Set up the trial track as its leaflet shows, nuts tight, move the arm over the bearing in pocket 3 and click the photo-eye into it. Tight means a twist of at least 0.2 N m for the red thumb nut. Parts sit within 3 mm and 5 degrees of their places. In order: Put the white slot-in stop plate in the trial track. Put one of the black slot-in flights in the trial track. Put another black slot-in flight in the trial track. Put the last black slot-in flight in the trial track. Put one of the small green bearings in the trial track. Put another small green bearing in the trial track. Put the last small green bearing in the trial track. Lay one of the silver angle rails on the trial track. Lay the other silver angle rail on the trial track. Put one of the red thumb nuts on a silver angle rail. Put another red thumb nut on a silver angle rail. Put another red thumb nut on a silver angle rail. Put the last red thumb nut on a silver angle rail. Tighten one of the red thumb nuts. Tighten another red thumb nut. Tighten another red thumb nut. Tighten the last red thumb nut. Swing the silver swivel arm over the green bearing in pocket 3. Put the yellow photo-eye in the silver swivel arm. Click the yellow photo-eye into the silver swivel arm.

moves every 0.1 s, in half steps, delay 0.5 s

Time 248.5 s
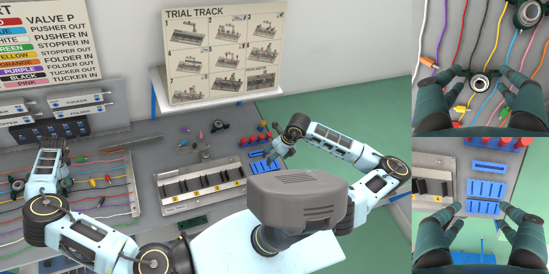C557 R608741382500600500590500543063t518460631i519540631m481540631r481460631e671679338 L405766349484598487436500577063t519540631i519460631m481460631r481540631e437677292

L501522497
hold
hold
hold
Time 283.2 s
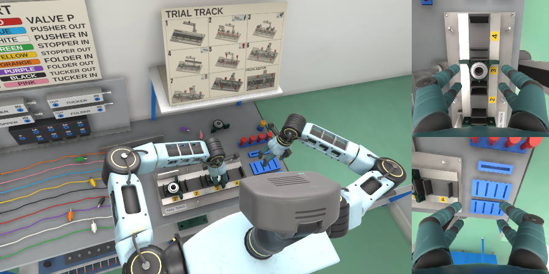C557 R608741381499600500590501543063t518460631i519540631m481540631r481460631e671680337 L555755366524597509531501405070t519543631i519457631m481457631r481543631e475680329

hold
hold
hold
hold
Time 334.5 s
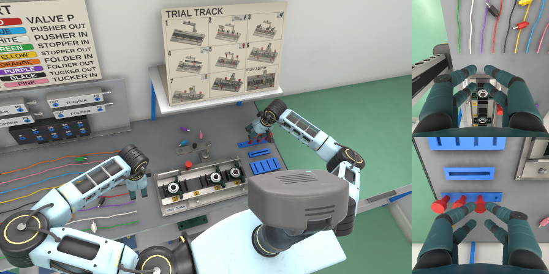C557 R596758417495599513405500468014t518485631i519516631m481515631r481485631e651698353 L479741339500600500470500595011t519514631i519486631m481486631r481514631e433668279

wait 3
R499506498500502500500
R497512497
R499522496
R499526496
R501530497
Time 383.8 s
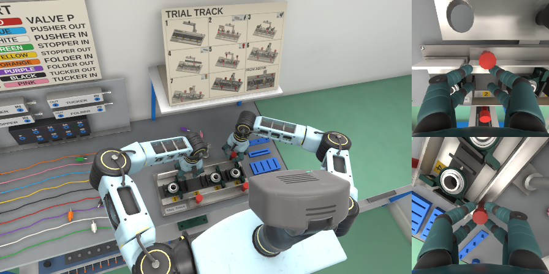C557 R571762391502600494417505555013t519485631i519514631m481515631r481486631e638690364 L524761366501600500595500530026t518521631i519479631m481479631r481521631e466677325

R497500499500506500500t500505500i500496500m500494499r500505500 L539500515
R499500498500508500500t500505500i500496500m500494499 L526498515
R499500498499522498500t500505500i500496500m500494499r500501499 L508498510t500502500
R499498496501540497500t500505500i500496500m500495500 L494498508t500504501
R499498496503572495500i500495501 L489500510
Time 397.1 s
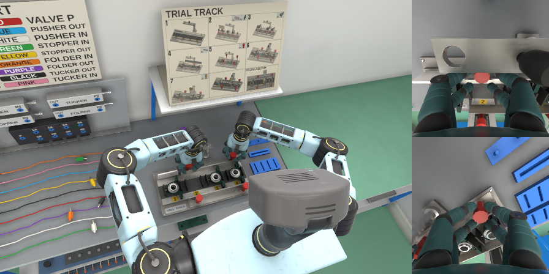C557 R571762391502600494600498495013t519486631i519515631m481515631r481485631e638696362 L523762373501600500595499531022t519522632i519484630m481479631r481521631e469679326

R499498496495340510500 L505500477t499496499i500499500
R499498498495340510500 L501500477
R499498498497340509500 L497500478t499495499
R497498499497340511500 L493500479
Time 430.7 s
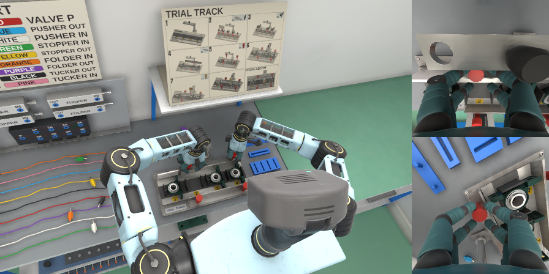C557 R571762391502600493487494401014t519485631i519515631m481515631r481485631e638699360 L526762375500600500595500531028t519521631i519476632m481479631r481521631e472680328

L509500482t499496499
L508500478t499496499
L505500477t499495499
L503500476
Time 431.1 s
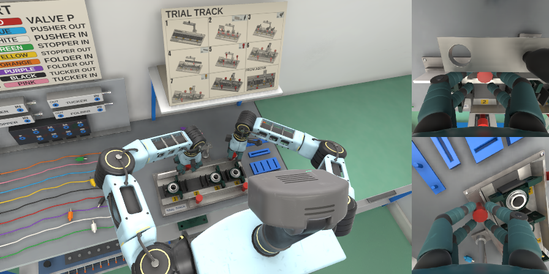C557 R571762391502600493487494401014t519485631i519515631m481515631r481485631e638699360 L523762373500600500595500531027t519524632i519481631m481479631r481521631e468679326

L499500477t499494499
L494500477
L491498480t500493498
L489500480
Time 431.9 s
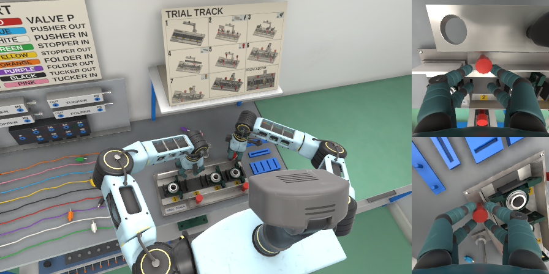C557 R571762391502600493487494401014t519485631i519515631m481515631r481485631e638699360 L525762368500600500595500531028t518523632i519479631m481479631r481521631e467679325

L518498504t500493499
L538498513
L534498514t501494499
L516500511t501500500
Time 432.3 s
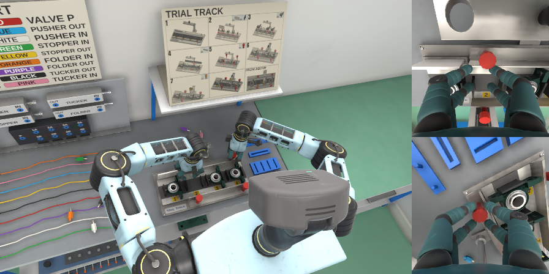C557 R571762391502600493487494401014t519485631i519515631m481515631r481485631e638699360 L524762366500600500595500531026t518522631i519479631m481479631r481521631e466678325

L499500509t500504501e508496504
L490500508t500505501
L487500513t500504501
L488500515i500502500
L491498518
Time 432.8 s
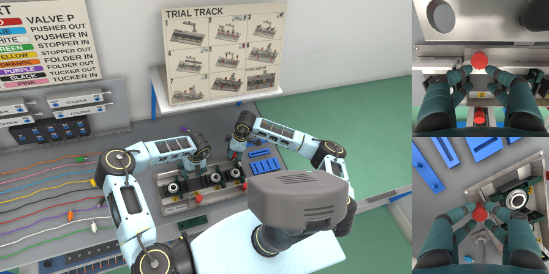C557 R571762391502600493487494401014t519485631i519515631m481515631r481485631e638699360 L528762369500600500595500531021t519515630i519478631m481479631r481521631e470679327

L495498516i500504499
L501498515
L503498514i500505499
L506500513i500505499
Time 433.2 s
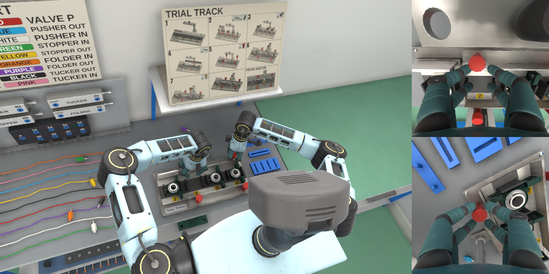C557 R571762391502600493487494401014t519485631i519515631m481515631r481485631e638699360 L527762370500600500595500532027t519520631i519477631m481479631r481521631e470679327

L504500511i500506499
L484500501i500507498
L463498491
L465498484i500507498
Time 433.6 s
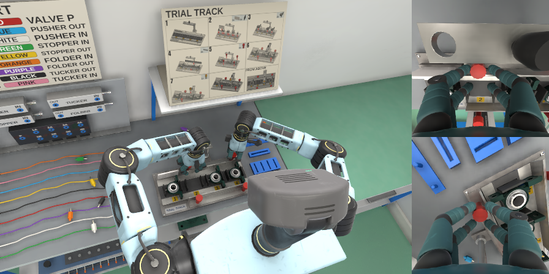C557 R571762391502600493487494401014t519485631i519515631m481515631r481485631e638699360 L526762373500600500595500531028t519521631i519476632m481479631r481521631e471679328

L482498485i500501500
L499500485i500497501
L508500485
L509500482t499497499
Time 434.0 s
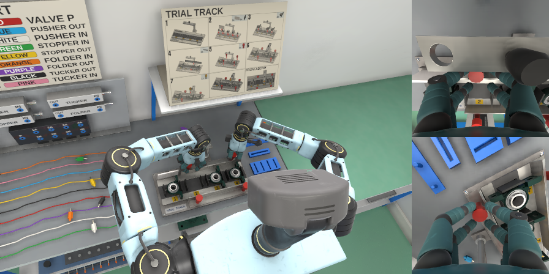C557 R571762392502600493487494401014t519485631i519515631m481515631r481485631e638699360 L525762374500600500595500531024t519521631i519481631m481479631r481521631e471679327

L509500478t499497499
L506500475
L504498473t499496499
L498498475t499495498
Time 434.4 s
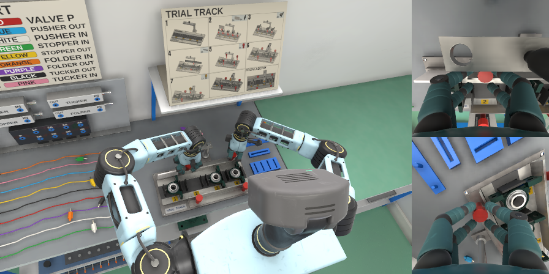C557 R571762392502600493487494401014t519485631i519515631m481515631r481485631e638699360 L523762373500600500595500532026t519523632i519480631m481479631r481521631e469678326

L495500478t499494498
L491500480t499494498
L490500482t500493499
L489500487
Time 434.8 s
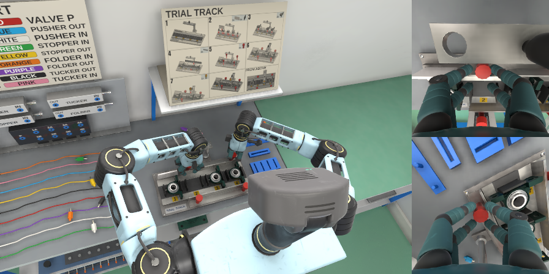C557 R571762391502600493487494401014t519485631i519515631m481515631r481485631e638699360 L525762370500600501595500531028t519524632i519480631m481479631r481521631e468678326

hold
Lt501494499
hold
hold
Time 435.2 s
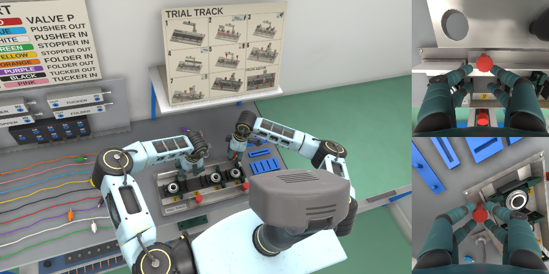C557 R571762391502600493487494401014t519485631i519515631m481515631r481485631e638699360 L525762368500600500595500531027t518523631i519480631m481479631r481521631e467678325

L506498500t500499499i500494500m500495500r500505500
L518498503500496500500t500500498
L519500506500486500500t501501499
L516500509500474500500t501503500i500498500
L508500510500466500500t500504501
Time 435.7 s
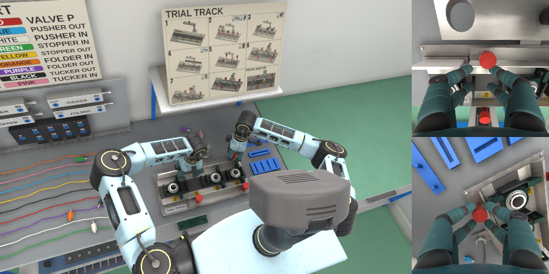C557 R571762391502600493487494401014t519485631i519515631m481515631r481485631e638699360 L524762366500600500595500531026t518522631i519480631m481479631r481521631e466678325

L504498511500462500500
L502498512500460500500
L503500514502460499500m500503499
L503500514502460499500
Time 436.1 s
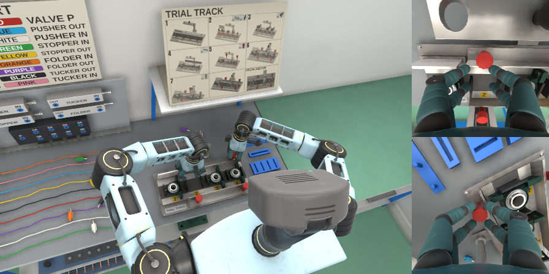C557 R571762391502600493487494401014t519485631i519515631m481515631r481485631e638699360 L526762367500600500594500534032t519522630i519474631m481474631r481525631e468678326

L502500512502462499500
L503498508500472500500
L501498502500484500500
hold
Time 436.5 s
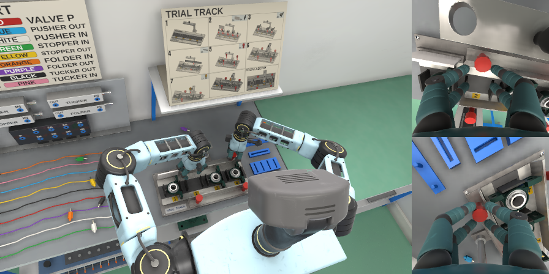C557 R571762391502600493487494401014t519485631i519515631m481515631r481485631e638699360 L527762370500600500583500556035t519525631i519474631m481473631r481526631e470679327

hold
hold
Lt500495500i500505500m500504500r500495500
hold
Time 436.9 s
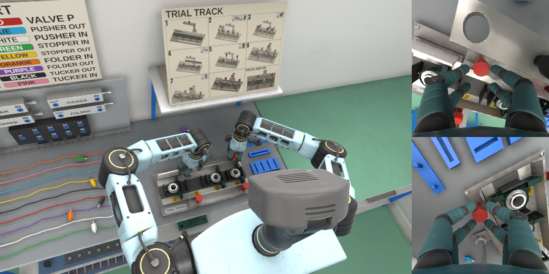C557 R571762391502600493487494401014t519485631i519515631m481515631r481485631e638699360 L527762372500600500572500569035t519526631i519474631m481474631r481526631e471680327

Lt500495500i500505500m500504500
Lt500498500i500505500m500504500r500495500
Lt500501500i500505500m500504500
Lt500501500i500505500m500504500r500496500
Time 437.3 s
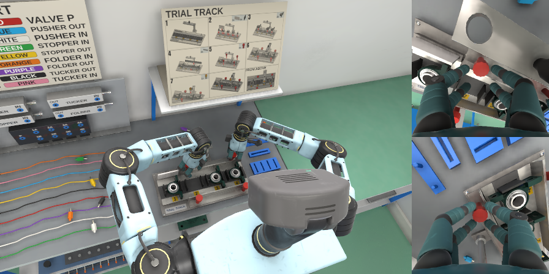C557 R571762391502600493487494401014t519485631i519515631m481515631r481485631e638699360 L527762372500600500572500570033t519524631i519475631m481475631r481525631e471680327

Li500500499m500504500r500496500
Li500499500m500504501r500496501
Lm500504501r500496501
Lm500505500r500495500
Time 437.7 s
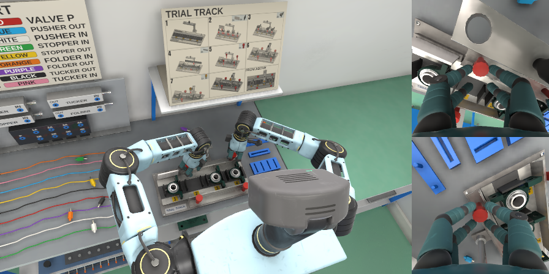C557 R571762391502600493487494401014t519485631i519515631m481515631r481485631e638699360 L527762372500600500572500570025t519522631i519480631m481480631r481519631e471680327

Lm500506500r500494500
Lm500506500r500494500
Lm500505500r500494500
Lm500506500r500494500
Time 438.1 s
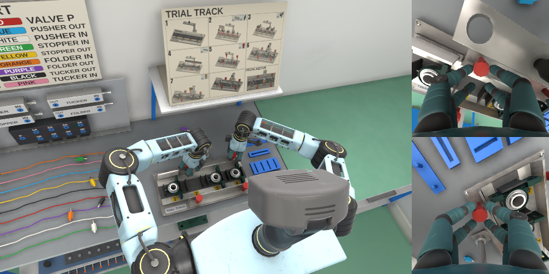C557 R571762391502600493487494401014t519485631i519515631m481515631r481485631e638699360 L527762372500600500572500570027t519523631i519480631m481485631r481514632e471680327

Lt500495499i500508498m500507497r500492497
Lt500483494i500525489m500522487r500478486
Lt500473488i500538478m500534474r500466473
Lt500471485i500541473m500537470r500463469
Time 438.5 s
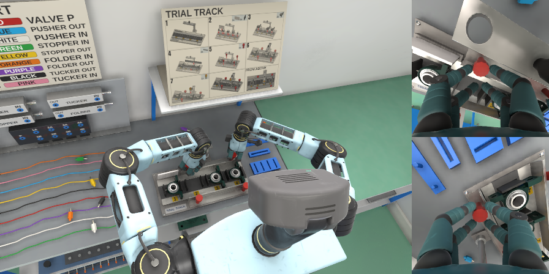C557 R571762391502600493487494401014t519485631i519515631m481515631r481485631e638699360 L527762372500600500572500570027t519523631i519480631m481491631r481508632e471680327

L497498499500502500500t500472486
L497498497500514500500
L494498496500528500500
L494498494502540499500
L492498494502544499500
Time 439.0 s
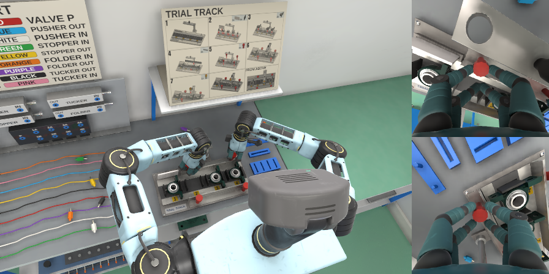C557 R571762391502600493487494401014t519485631i519515631m481515631r481485631e638699360 L527762372500600500572500569020t518519630i519483631m481495630r481504630e471680327

L492498494502546499500
L492498494500548500500
L492498494500548500500
L492498494500546500500
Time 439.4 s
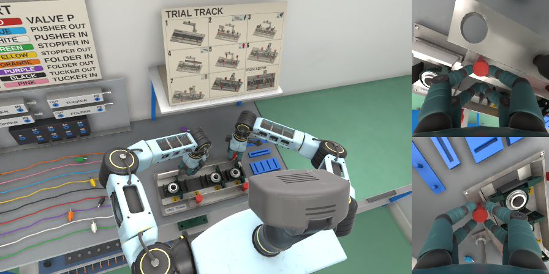C557 R571762391502600493487494401014t519485631i519515631m481515631r481485631e638699360 L527762371500600500581500558020t519519630i519483631m481495630r481504630e471680327

L492498496502534499500
hold
hold
L499498496500504500500
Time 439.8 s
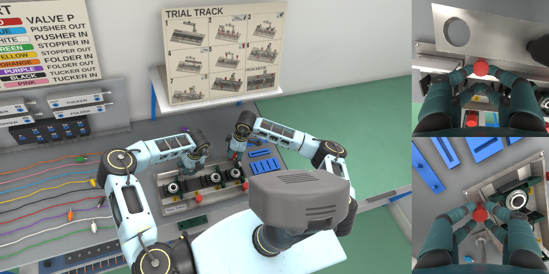C557 R571762391502600493487494401014t519485631i519515631m481515631r481485631e638699360 L526762371500600500593500536020t519519630i519483631m481495630r481504630e470679327

hold
hold
L497498497500516500500
L494498496500532500500
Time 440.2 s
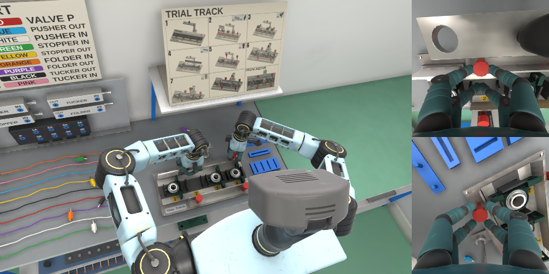C557 R571762391502600493487494401014t519485631i519515631m481515631r481485631e638699360 L525762370500600500597500525020t519519630i519483631m481495630r481504630e469679326

L491498497500544500500
L491498497502548499500
L492498496502536499500
hold
L497498497500510500500
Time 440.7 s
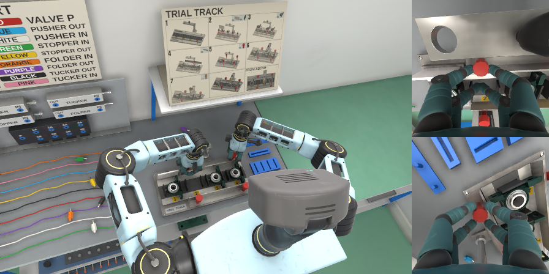C557 R571762391502600493487494401014t519485631i519515631m481515631r481485631e638699360 L525762370500600500598500522020t519519630i519483631m481495630r481504630e469679326

L499498496
hold
hold
Lt499486495i501523490m500521488r500479488
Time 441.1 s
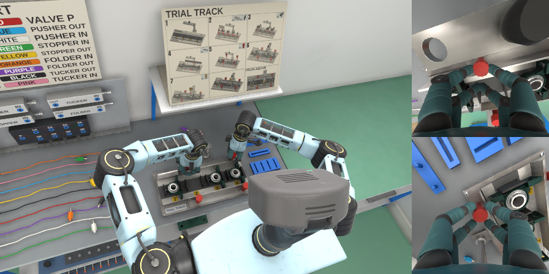C557 R571762391502600493487494401014t519485631i519515631m481515631r481485631e638699360 L524762370500600500600500499020t520519630i519483631m481495630r481504630e468679326

Lt500501500i500501500m500501500r500501500
Lt500502500i500498500m500498500r500502500
Lt500504500i500496500m500496500r500504500
Lt500509500i500491500m500485500r500514500
Lt499510500i500491499m500483500r500518500
Lt499504501i500496500m500486500
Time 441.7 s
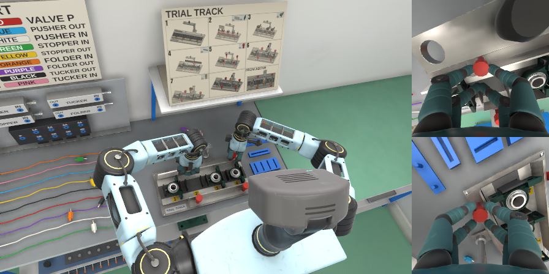C557 R571762391502600493487494401014t519485631i519515631m481515631r481485631e638699360 L524762370500600500600500498022t520520630i519482631m481494631r481505631e468679326

Lt499497501m500492500r500509500
hold
hold
hold
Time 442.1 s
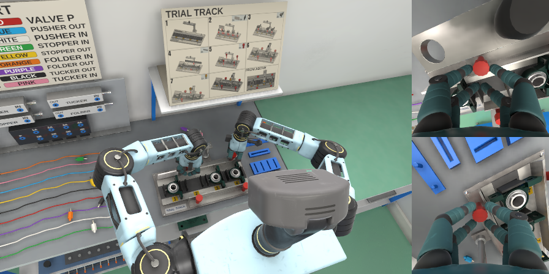C557 R571762391502600493487494401014t519485631i519515631m481515631r481485631e638699360 L524762370500600500600500497038t520529630i519474631m481482631r481517631e468679326

hold
L501498497500486500500
L504498499500470500500e508496506
L506498500500458500500
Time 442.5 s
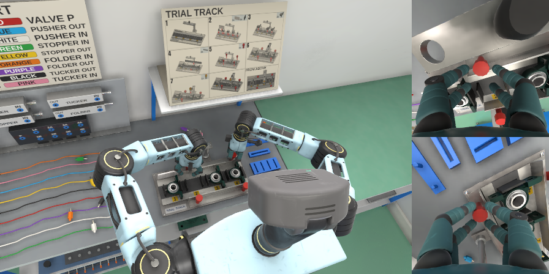C557 R571762391502600493487494401014t519485631i519515631m481515631r481485631e638699360 L524762370500600500600500497036t519526631i519474631m481475631r481525631e468679326

L507498502500454500500
L507498502500452500500
L507498502502452499500
L507500502502452499500
L507500502500452500500
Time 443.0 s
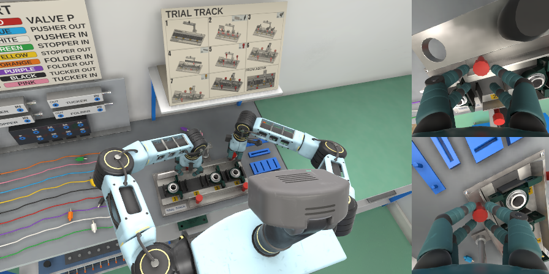C557 R571762391502600493487494401014t519485631i519515631m481515631r481485631e638699360 L524762370500600500600500506036t519526631i519474631m481474631r481526631e469678326

L506500500500452500500
L506498500500452500500
L506498500500452500500
L506498500500454500500
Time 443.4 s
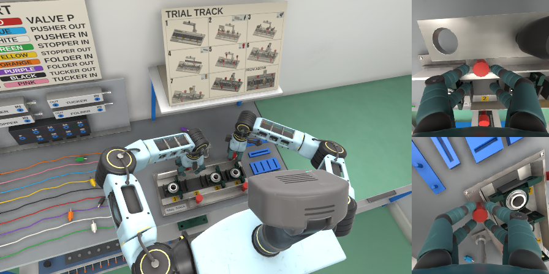C557 R571762391502600493487494401014t519485631i519515631m481515631r481485631e638699360 L526762371500600500594500535036t519526631i519474631m481474631r481526631e470679327

L504500501500468500500
hold
hold
hold
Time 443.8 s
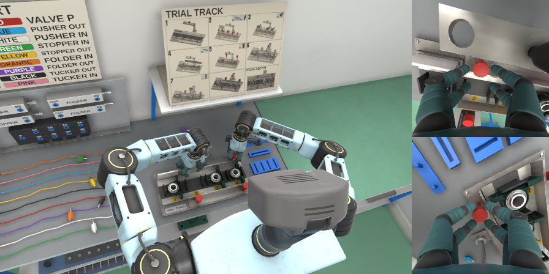C557 R571762391502600493487494401014t519485631i519515631m481515631r481485631e638699360 L527762372500600500581500559036t519526631i519474631m481474631r481526631e471679327

hold
Lt500494500i500505500m500505500r500495500
hold
Lt500494500i500505500m500505500r500495500
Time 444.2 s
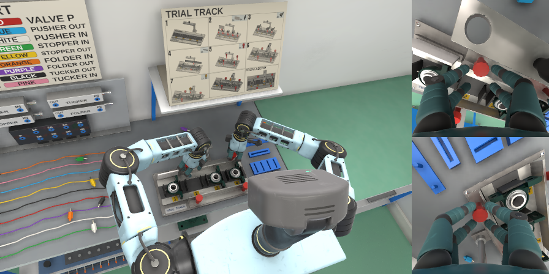C557 R571762391502600493487494401014t519485631i519515631m481515631r481485631e638699360 L527762372500600500572500569036t519526631i519474631m481474631r481526631e471680327

Lt500499500i500505500m500505500r500495500
Li500505500m500505500r500495500
Li500501500m500505500r500495500
Lm500505500r500495500
Lm500505500r500495500
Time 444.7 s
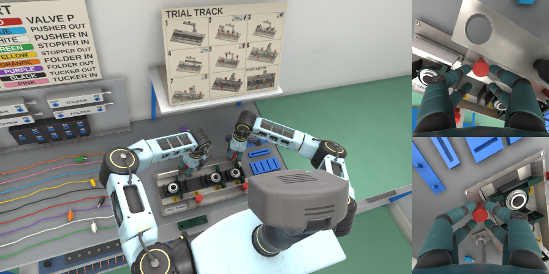C557 R571762391502600493487494401014t519485631i519515631m481515631r481485631e638699360 L527762372500600500572500569027t519521632i519478631m481478631r481522631e471680327

Lm500505500r500495500
Lm500505500r500495500
Lm500505500r500495500
Lm500505500r500495500
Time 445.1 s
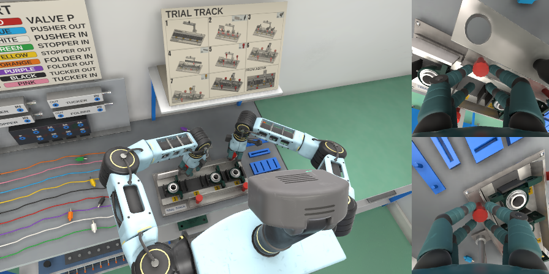C557 R571762391502600493487494401014t519485631i519515631m481515631r481485631e638699360 L527762372500600500572500569025t519522632i519480631m481484631r481516631e471680327

Lm500505500r500495500
Lt500497499i500502499m500501499r500499499
Lt500487495i500518493m500515491r500485491
Lt500477490i500533483m500529480r500471480
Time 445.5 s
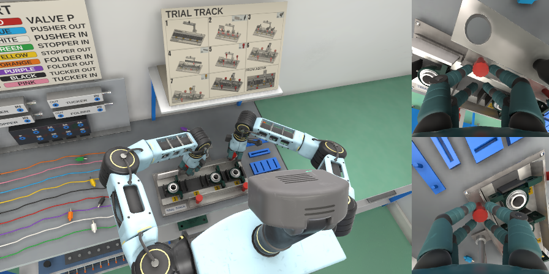C557 R571762391502600493487494401014t519485631i519515631m481515631r481485631e638699360 L527762372500600500572500569026t519522632i519479631m481490631r481510631e471680327

L499498496t500471485i500541474m500536471r500464471
L496498495502514499500m500535472
L494496494502528499500
L491496492500540500500t500475488i500537478m500532476r500468476
L491496492500544500500t499479491i500531484m500527482r500473482
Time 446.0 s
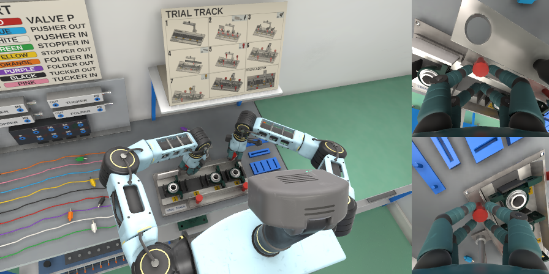C557 R571762391502600493487494401014t519485631i519515631m481515631r481485631e638699360 L527762372500600500572500569021t519519630i519482630m481495629r481505629e471680327

L491496492500546500500t499476489i500535480m500530478r500470478
L491498492502548499500t499473487i500538476m500533474r500467474
L491498492502550499500t499472486i500539475m500534473r500465472
L491496492502548499500
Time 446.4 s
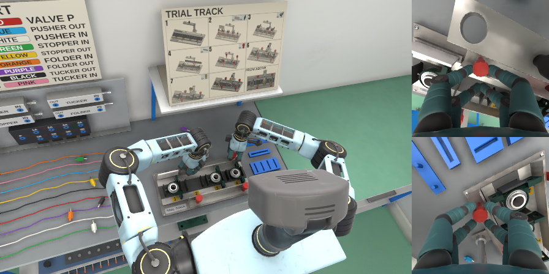C557 R571762391502600493487494401014t519485631i519515631m481515631r481485631e638699360 L527762371500600500579500561020t519519630i519482630m481495629r481505629e471679327

L494496494500534500500
L496496495500520500500
hold
hold
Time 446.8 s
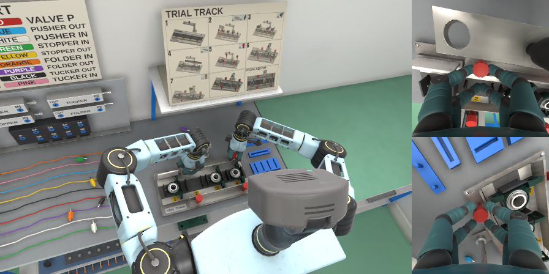C557 R571762392502600493487494401014t519485631i519515631m481515631r481485631e638699360 L526762371500600500593500536020t520519630i519483630m481495629r481505629e469679327

hold
hold
L496498495500518500500
L492498494500534500500
